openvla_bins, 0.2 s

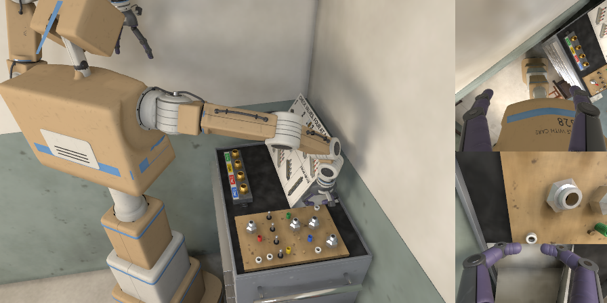R 337 197 1165, 4 66 75, -99 10 -3, 28, tips 0 -22 130, 0 22 131. L -341 -358 1123, 6 78 63, 91 22 -36, 126, tips 0 75 146, 0 -74 147. Base. Camera 941, -6 -78 -63

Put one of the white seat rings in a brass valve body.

128 135 134 128 128 128 56 128 128 128 128 128 128 128 128 128 128 128 128 255 128 128 128 128 128 128 128 128 128
